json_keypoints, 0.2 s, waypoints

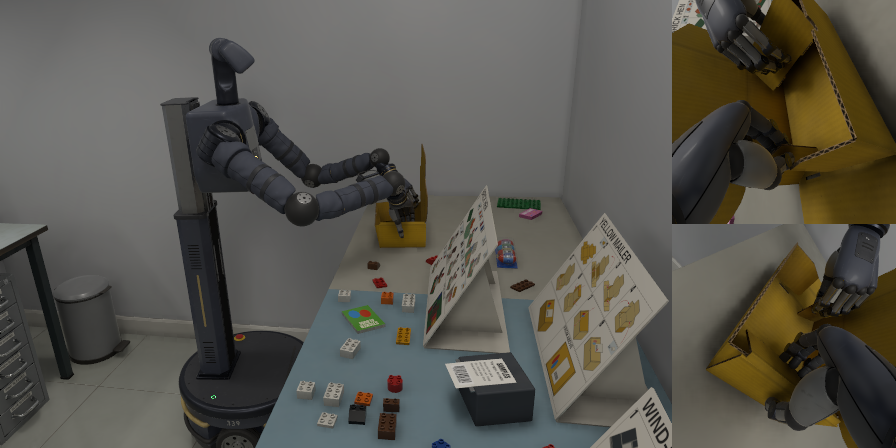R 599 -86 52, 20 -2 -98, 2 100 -1, 46, tips 15 20 124, 20 82 125, 4 81 124, -13 74 121, -27 75 109. L 626 99 53, 43 5 -90, -23 97 -6, 0, tips 16 -46 121, 19 -57 125, 3 -55 124, -13 -52 120, -28 -53 109. Base. Camera 550 -1775 726, -9 93 -36, 100 8 -5
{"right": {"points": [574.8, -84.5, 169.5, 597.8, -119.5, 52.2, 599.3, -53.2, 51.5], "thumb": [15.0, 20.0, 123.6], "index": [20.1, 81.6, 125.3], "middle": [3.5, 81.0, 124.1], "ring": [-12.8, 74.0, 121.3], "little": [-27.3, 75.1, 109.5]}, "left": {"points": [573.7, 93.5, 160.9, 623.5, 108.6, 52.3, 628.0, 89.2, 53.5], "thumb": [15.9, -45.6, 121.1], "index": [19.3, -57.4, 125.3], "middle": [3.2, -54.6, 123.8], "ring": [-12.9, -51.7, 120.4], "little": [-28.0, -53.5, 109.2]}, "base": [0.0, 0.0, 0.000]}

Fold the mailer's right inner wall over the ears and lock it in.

{"right": {"points": [579.1, -89.7, 145.9, 599.1, -123.2, 29.6, 600.6, -72.2, 26.4], "thumb": [15.4, 22.0, 123.3], "index": [21.0, 73.0, 125.2], "middle": [4.0, 77.6, 125.0], "ring": [-12.5, 72.7, 121.5]}, "left": {"points": [581.9, 107.9, 154.4, 626.1, 116.9, 42.8, 628.5, 97.1, 43.9], "thumb": [21.1, -78.2, 99.8], "index": [19.7, -33.5, 114.0], "middle": [4.3, -45.3, 119.4], "ring": [-12.2, -47.8, 118.7], "little": [-27.9, -53.4, 109.3]}}
